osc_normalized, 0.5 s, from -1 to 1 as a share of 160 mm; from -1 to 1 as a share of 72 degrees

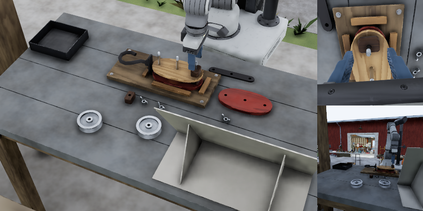R 433 92 946, 0 -1 -100, 99 17 0, 54. Base. Camera 1413 615 1932, -56 -39 -73, -53 84 -4

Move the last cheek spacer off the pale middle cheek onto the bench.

[-0.005, 0.011, -0.240, 0.000, 0.000, 0.000, 0.01, 0.000, 0.000, 0.000]
